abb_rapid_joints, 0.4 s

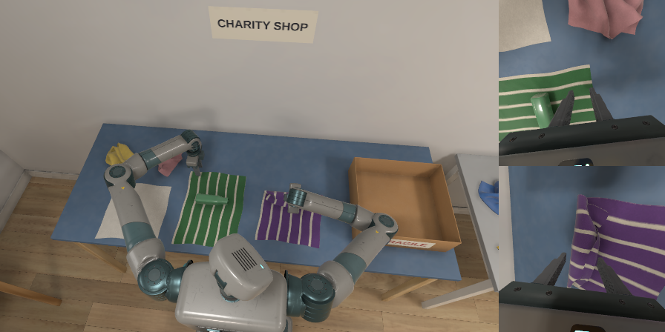R joints 63 44 -77 127 46 -91 -12, 570 -188 897, 42 0 -91, -91 -1 -42, 77. L joints 88 40 -99 84 89 -79 -46, 685 289 903, 0 0 -100, 100 0 0, 39. Torso joints 732. Base. Camera -100 -79 2245, 53 7 -85, 11 -99 -2
T_ROB_R: MoveAbsJ [63.3,44.0,-77.0,127.4,46.5,-91.5,-12.0], vmax, fine, tool0;
T_ROB_R: g_MoveTo 77.0;
T_ROB_L: MoveAbsJ [87.6,40.4,-99.2,83.8,88.8,-79.0,-46.1], vmax, fine, tool0;
T_ROB_L: g_MoveTo 38.8;
Set_torso [732.1];
Set_base [0.0,0.0,0.0];

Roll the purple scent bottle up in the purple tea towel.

T_ROB_R: MoveAbsJ [64.9,42.7,-76.1,122.7,52.0,-91.5,-15.2], vmax, fine, tool0;
T_ROB_L: MoveAbsJ [87.6,40.3,-99.2,83.7,88.8,-79.0,-46.1], vmax, fine, tool0;
